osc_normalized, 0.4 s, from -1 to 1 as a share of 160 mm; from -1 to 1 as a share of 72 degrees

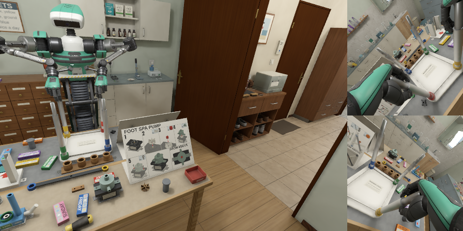R 484 -137 314, 1 1 -100, 100 -9 1, 19, tips 14 28 124, 25 63 125, 5 62 124, -10 40 57, -21 40 52. L 498 106 315, 0 0 -100, -95 32 0, 19, tips 16 -29 124, 24 -63 125, 6 -63 125, -10 -42 56, -22 -41 52. Base. Camera 1743 -40 772, -77 47 -44, 48 87 8

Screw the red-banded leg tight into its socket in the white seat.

[0.001, 0.000, 0.004, 0.003, 0.002, -0.359, 0.92, 0.000, 0.000, 0.000, 0.000, 0.000, 0.000, 0.000, 0.000, 0.000, 0.002, 0.011, -0.004, -0.002, 0.006, -0.004, 0.001, -0.001, 0.003, 0.001, -0.002, -0.401, 0.91, 0.000, 0.000, 0.000, 0.000, 0.000, 0.000, 0.000, 0.000, 0.000, 0.002, -0.011, -0.003, -0.003, -0.008, -0.008, 0.000, 0.000, 0.000]
